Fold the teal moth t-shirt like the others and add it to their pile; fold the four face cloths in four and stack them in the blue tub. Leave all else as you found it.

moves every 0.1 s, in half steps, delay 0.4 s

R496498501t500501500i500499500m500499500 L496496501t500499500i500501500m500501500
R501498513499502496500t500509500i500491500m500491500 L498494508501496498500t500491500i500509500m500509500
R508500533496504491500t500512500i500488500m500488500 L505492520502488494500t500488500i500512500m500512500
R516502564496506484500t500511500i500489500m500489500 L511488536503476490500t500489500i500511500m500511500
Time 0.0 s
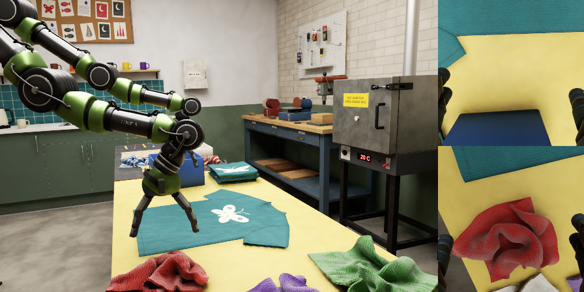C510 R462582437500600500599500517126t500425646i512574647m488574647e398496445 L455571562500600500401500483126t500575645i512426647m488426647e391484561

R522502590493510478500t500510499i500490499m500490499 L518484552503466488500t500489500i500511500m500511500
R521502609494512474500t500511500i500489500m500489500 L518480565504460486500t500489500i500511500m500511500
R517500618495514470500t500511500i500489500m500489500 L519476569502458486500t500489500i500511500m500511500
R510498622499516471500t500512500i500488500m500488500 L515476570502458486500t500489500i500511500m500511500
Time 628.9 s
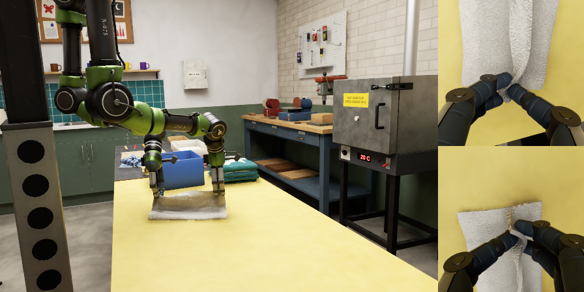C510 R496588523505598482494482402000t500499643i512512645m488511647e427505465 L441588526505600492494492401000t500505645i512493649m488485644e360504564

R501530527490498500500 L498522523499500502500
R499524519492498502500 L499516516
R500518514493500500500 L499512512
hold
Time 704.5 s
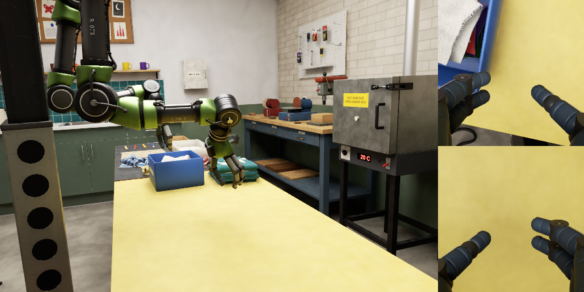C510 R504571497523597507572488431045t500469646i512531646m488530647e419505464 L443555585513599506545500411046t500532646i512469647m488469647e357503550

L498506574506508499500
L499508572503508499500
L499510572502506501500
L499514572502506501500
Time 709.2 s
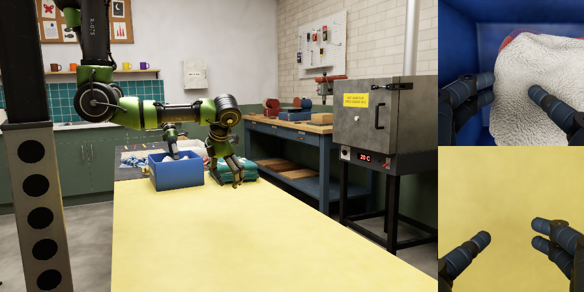C510 R503571497523597507572488431045t500469646i512531646m488530647e419505464 L444581636513599506525502403033t500527645i512476647m488477647e386502581

L501498491t500495500i500506500m500506500
L500500490t500495500i500506500m500506500
L501500491t500495500i500506500m500506500
L500500490t500495500i500506500m500507499
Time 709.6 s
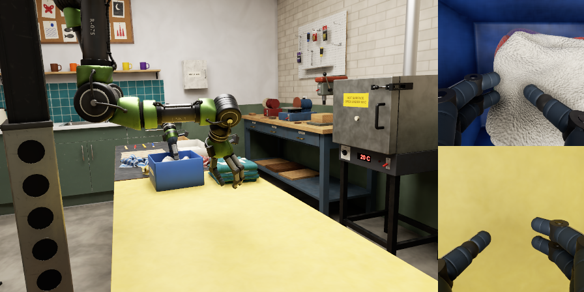C510 R503571497523597507572488431045t500469646i512531646m488530647e419505464 L444581635513599506525502403024t500522646i512480647m488482647e386503580

L500500490t500495500i500506500m500507499
L500500490t500494500i500507499m500508499
Lt500494500i500507499m500507499
L499498494t500498499i500508499m500507499
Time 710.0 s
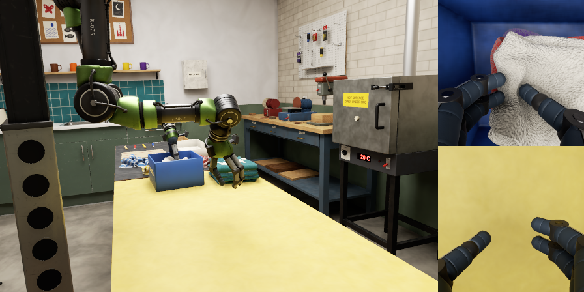C510 R503571497523597507572488431045t500469646i512531646m488530647e419505464 L445581634513599506525503403014t500517646i512486647m488487648e386503579

Li500504499m500508499
Lm500509499
Lt500491497i500509496m500507497
Lt500481493i500516493m500513493
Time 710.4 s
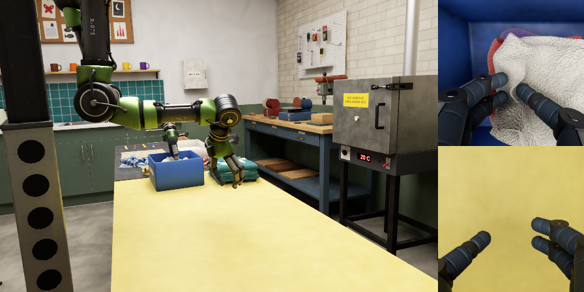C510 R503571497523597507572488431045t500469646i512531646m488530647e419505464 L445581632513599506525503403008t500514647i512488649m488491648e385503578

Lt500473487i500523489m500519488
Lt500472485i500525487m500521487
Lm500522487
Li500519490m500522488
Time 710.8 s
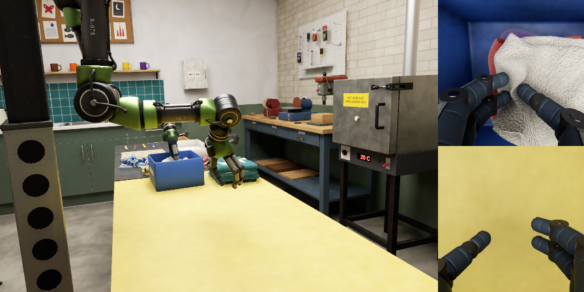C510 R503571497523597507572488431045t500469646i512531646m488530647e419505464 L445581632513599506525503403006t500515646i512489648m488494648e385503578

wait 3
L498496499t500480489i500516492m500519490
L497494501t500494496i500502497m500504496
L499490502t500511500i500486500m500488499
L499488502t500517501i500481500m500482499
L499488502t500519502i500479501m500481500
L498488503t500516502i500487501m500488501
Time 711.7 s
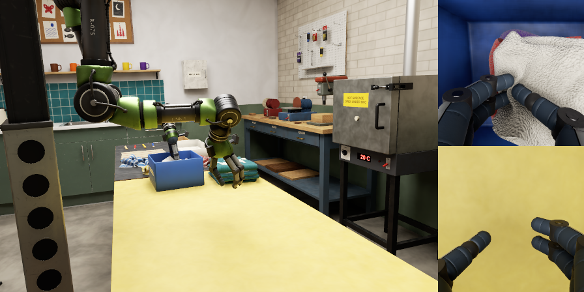C510 R503571497523597507572488431045t500469646i512531646m488530647e419505464 L445581632513599506525503403000t500509644i512495646m488493647e385503578

L498488503t500510501i500495501m500495501
L498488503
L497488501i500501500m500501500
L497488501t500497500
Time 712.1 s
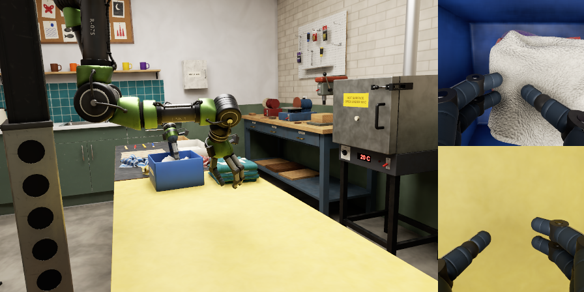C510 R503571497523597507572488431045t500469646i512531646m488530647e419505464 L445579633513599506525502403026t500523645i512479646m488479646e385503578

L497486501t500495500
L498482499501498498500t500495500
L498476499501496498500
L498472496499496497500t500498500
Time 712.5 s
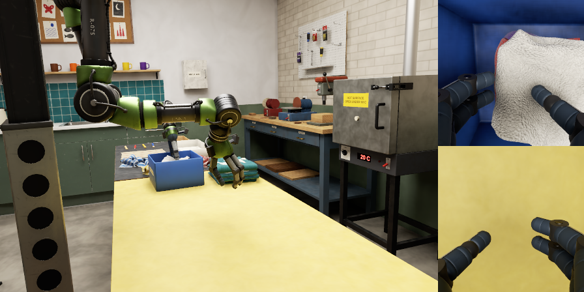C510 R503571497523597507572488431045t500469646i512531646m488530647e419505464 L445578633513599506525503403041t500532646i512474647m488474647e385503578

L498470496499494497500
L497470493499494497500
L498470492499490497500
L498472489498484499500
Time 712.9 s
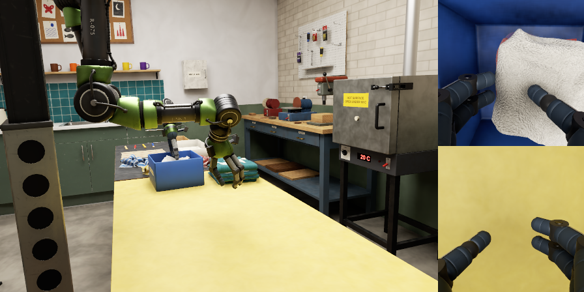C510 R503571497523597507572488431045t500469646i512531646m488530647e419505464 L444575634513599506526503403036t500527646i512474647m488475647e384503577

L500476486496476499500
L501480484494468498500
L501482481494464498500
L499482480494462498500
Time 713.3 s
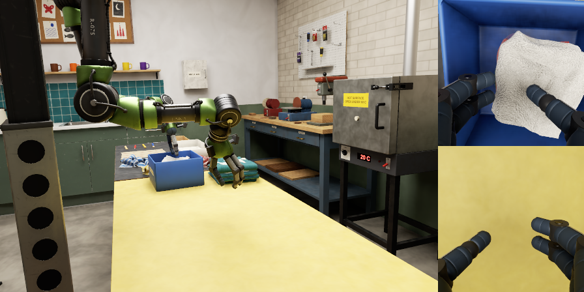C510 R503571497523597507572488431045t500469646i512531646m488530647e419505464 L444570633514599506529502404034t500526646i512474647m488475647e383504575

L500482478494462498500
L499482480492462497500
L501484481494464498500
L500486483494468498500
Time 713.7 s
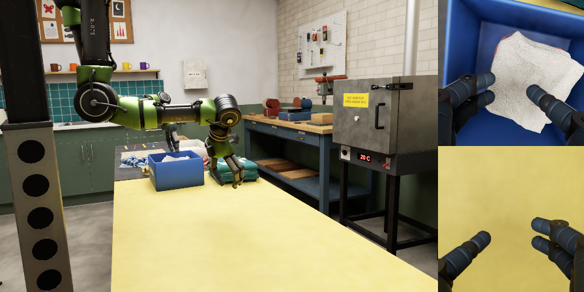C510 R503571497523597507572488431045t500469646i512531646m488530647e419505464 L445566631514599506545499411034t500526646i512474647m488475647e380504572

L500490486496476499500
L500492490497482498500
L499494494498490499500
hold
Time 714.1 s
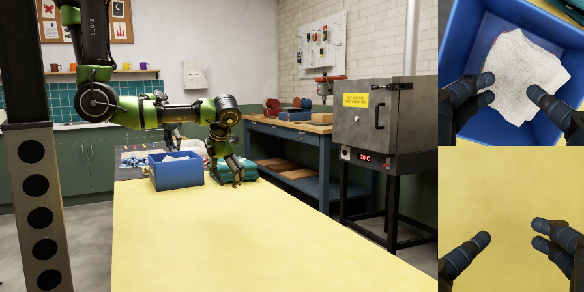C510 R503571497523597507572488431045t500469646i512531646m488530647e419505464 L445563627513599505565495424034t500526646i512474647m488475647e376505566

hold
L498500499
hold
hold
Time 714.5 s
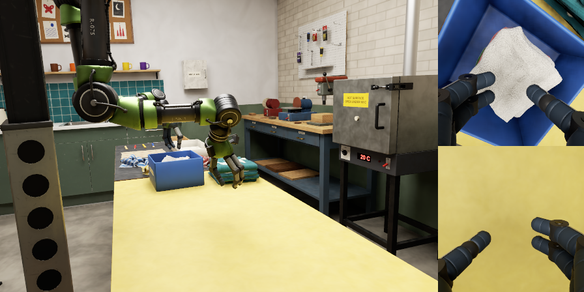C510 R503571497523597507572488431045t500469646i512531646m488530647e419505464 L445562625513599504572493431034t500526646i512474647m488475647e375505564

hold
L497500498500492500500t500504500i500497500m500496500
L493500495497484501500t500507500i500494500m500493500
L488500492496472499500i500494500
L484500491496464499500
L482502490496460499500
L482502490494458501500
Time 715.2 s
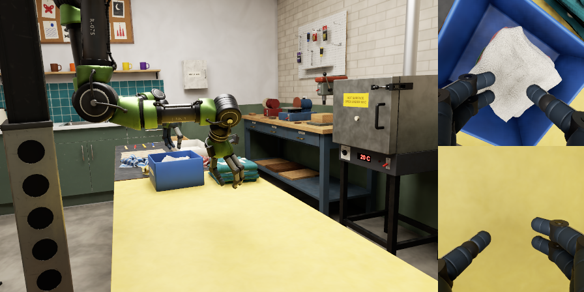C510 R503571497523597507572488431045t500469646i512531646m488530647e419505464 L445562625513599504573493432035t500526646i512474647m488474647e375505564

L484502489494458501500
L485502490494458501500
L485504490496458499500
L484504491496458499500
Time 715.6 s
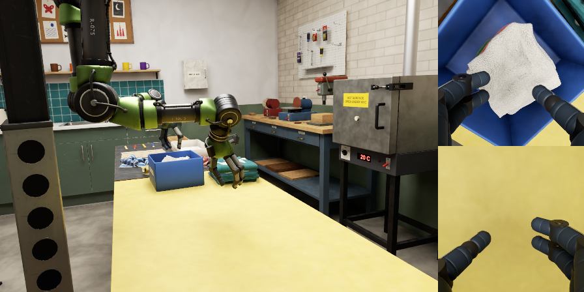C510 R503571497523597507572488431045t500469646i512531646m488530647e419505464 L443563624512599504585492447047t500533646i512469647m488468647e372505560

L484506491496458499500
L484508491496458499500
L482516490496458499500
L482528490496460499500
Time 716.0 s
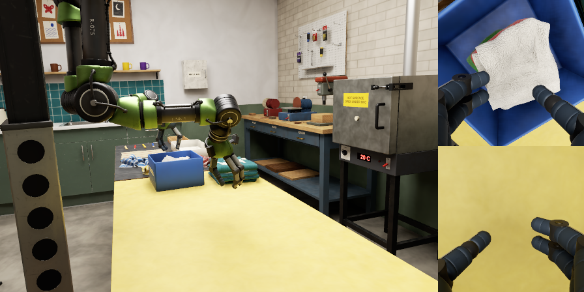C510 R503571497523597507572488431045t500469646i512531646m488530647e419505464 L441563623511599504595491470048t500533646i512468647m488468647e369505555

L482534490496462499500
L484534491498466499500
L487528494498472499500
L491520496498480499500
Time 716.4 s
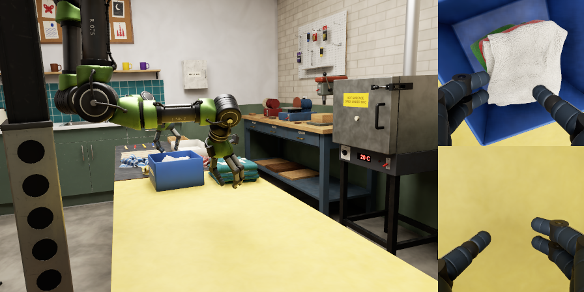C510 R503571497523597507572488431045t500469646i512531646m488530647e419505464 L438565621510599503599490498048t500533646i512468647m488468647e364504549

L494512498
L497506498500494500500
hold
hold
